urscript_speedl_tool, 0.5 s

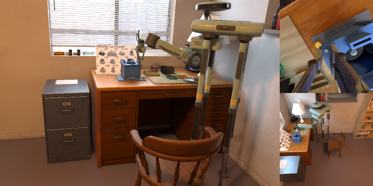R 22 410 2186, 0 100 0, -98 0 20, 16. Base. Camera 576, 1 31 95, 100 -5 0

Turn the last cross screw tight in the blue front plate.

speedl(in_tool([-0.001, 0.000, 0.002, 0.00, 0.00, -0.02]), a=5)
rq_move(255)
set_base([0.000, 0.000, 0.000])
